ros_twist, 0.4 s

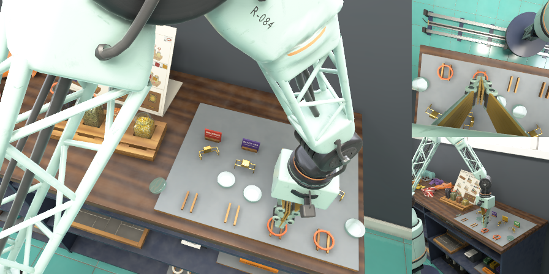R 440 -471 892, 0 1 -100, -5 100 1, 0. Base. Camera 50 -351 1656, 60 15 -78, 29 -96 4

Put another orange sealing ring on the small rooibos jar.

twist: {linear: {x: 0.000, y: -0.001, z: -0.020}, angular: {x: 0.00, y: 0.00, z: 0.00}}
gripper: {position: 0.000}
cmd_vel: {linear: {x: 0.000, y: 0.000}, angular: {z: 0.000}}
